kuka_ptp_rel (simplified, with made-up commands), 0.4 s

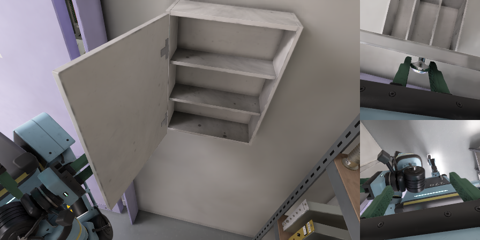R joints 163 1 -95 59 -33 115 -111, 299 13 1476, 0 0 -100, 0 -100 0, 110. L joints 65 -16 -36 127 66 101 82, 297 243 1384, 17 98 13, -1 13 -99, 34. Torso joints 499. Camera 618 48 1823, -33 66 -68, 87 49 6

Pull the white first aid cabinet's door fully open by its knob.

R: PTP_REL {A1 0.26, A2 0.07, A3 0.14, A4 0.41, A5 0.22, A6 -0.14, A7 0.37}
L: PTP_REL {A1 0.12, A2 -0.57, A3 -1.37, A4 2.62, A5 -2.04, A6 -0.43, A7 -2.54}
L: GRIP(0.0)
